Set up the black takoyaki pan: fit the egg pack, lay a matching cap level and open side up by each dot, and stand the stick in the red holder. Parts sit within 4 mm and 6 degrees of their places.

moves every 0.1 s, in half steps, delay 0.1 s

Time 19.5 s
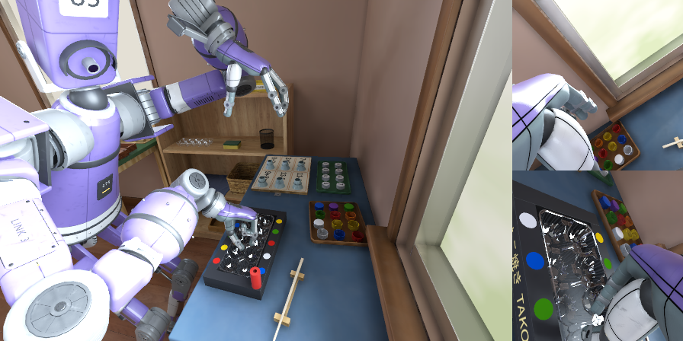C527 R486612365512596475591499541007t515530624i516559625m507545563r490543556e435569294 L497527373500600500404500526096t515512623i521394624m504394625r487393622e487516444

Rt500498500i500503500
Rt500498500
Rt500499500
Rt500499500i499503500m500499505r500498504
Ri499503500m500499506r500499505
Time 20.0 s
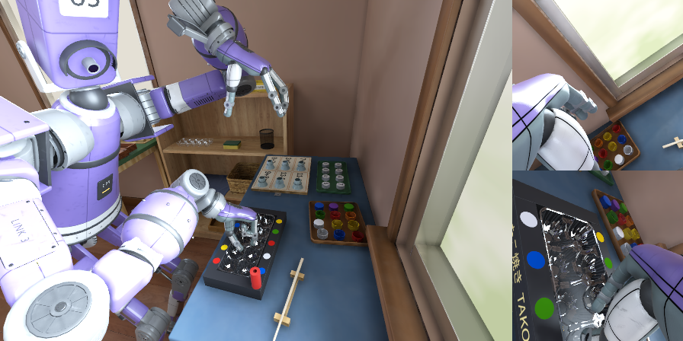C527 R486613364512596475591499541011t515528624i516563625m507545563r490543556e435569294 L497527373500600500404500526096t515512623i521394624m504394625r487393622e487516444

R500488500i499503501m500499507r500499505
R500466500t500499501i500502501m500500503r500499505
R500452500m500500502r500499505e515474497
R500452500502502501500t500499500m500500502r500499504
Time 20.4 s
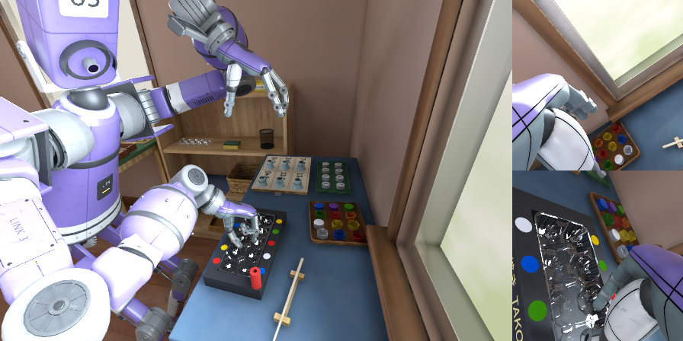C527 R486608364512596475591499541014t515527624i515567626m507543570r490541563e435568294 L497527373500600500404500526096t515512623i521394624m504394625r487393622e487516444

R500466500
R500484500500500500500m500500502
Rm500500502
Rm499500502
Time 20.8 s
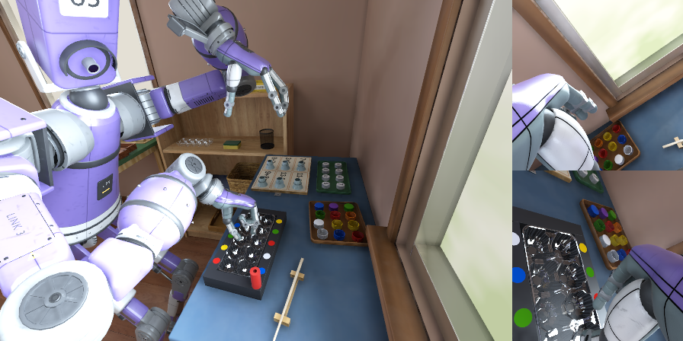C527 R486603364512596476591499540014t515526624i515567626m507543572r490540566e437564294 L497527373500600500404500526096t515512623i521394624m504394625r487393622e487516444

Rm499500502
R512500503503504499500t500504500i500494500
R533502507509510501500
R558502515515518502500t500504500i500494499
R580502521520526502500t500504500
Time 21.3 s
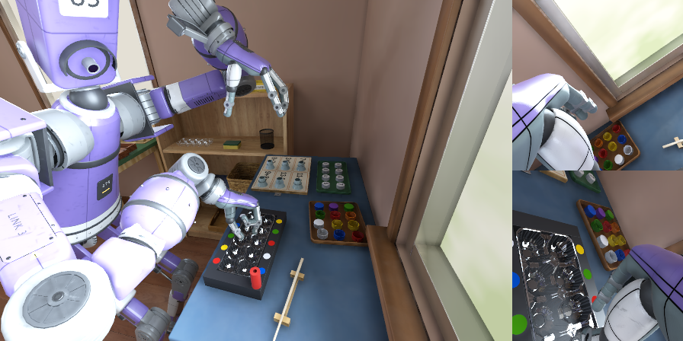C527 R488603365511597478593498538010t515529624i515563626m506543574r490540566e438565295 L497527373500600500404500526096t515512623i521394624m504394625r487393622e487516444

R592502525522530501500i500498500e531506546
R598504526522532501500t500501500i500498500e533504551
R597504524523532500500t501504499i501494499m500500498r500500498e531504555
R597502524523530500500t500501500i500499500m500501500r500499500
